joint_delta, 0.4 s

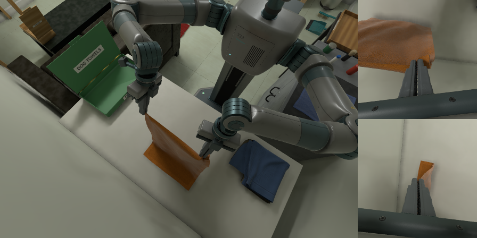R joints 107 36 -81 96 -91 98 -31, 679 -197 466, 32 0 -95, -95 0 -32, 3. L joints 114 26 -94 94 -86 88 83, 677 96 446, 32 -1 -95, -24 97 -9, 3. Torso joints 778. Base. Camera 824 60 1112, -29 -17 -94, -58 81 3

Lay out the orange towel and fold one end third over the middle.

R477527499575521503550498 L482519496572512500554497 B500500500
